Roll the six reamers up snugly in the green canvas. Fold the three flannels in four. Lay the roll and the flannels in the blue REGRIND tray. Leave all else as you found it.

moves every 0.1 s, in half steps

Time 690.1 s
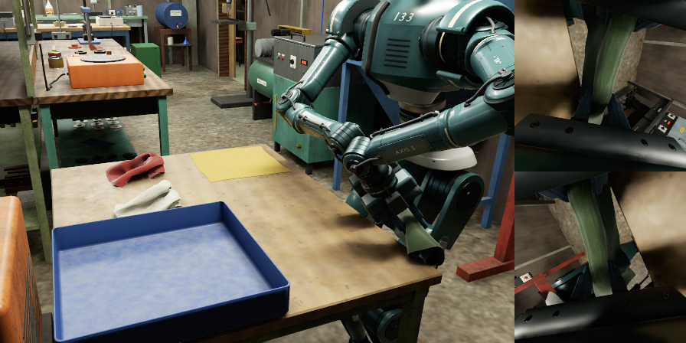C522 R585624497564577505423564495028e527582565 L588624468563577505577436505027e600543423

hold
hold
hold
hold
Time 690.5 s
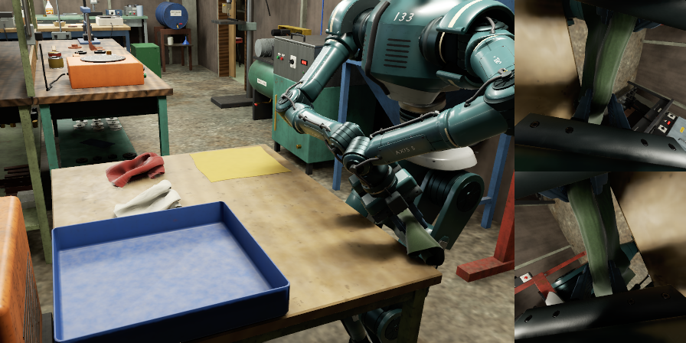C522 R585624497564577505423564495028e527582565 L588624468563577505577436505027e600543423

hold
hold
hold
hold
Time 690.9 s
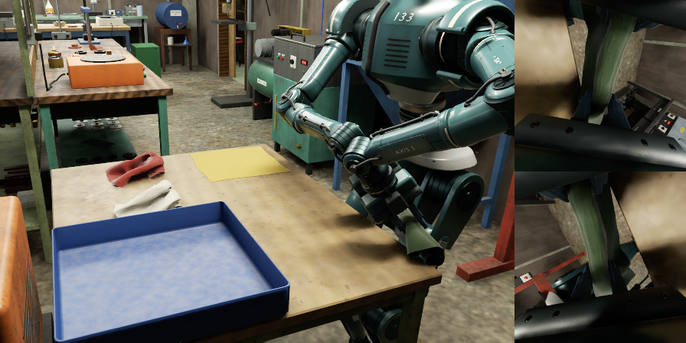C522 R585624497564577505423564495028e527582565 L588624468563577505577436505027e600543423

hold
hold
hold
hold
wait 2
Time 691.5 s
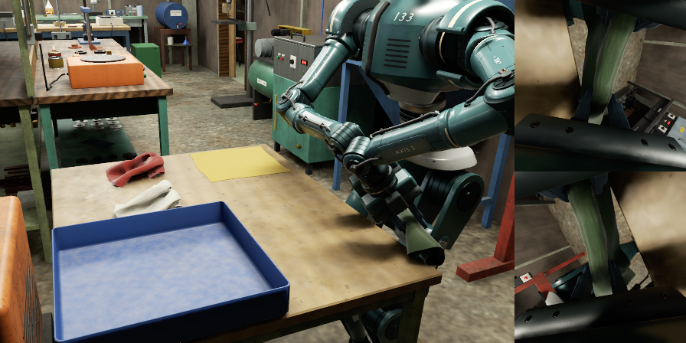C522 R585624497564577505423564495028e527582565 L588624468563577505577436505027e600543423

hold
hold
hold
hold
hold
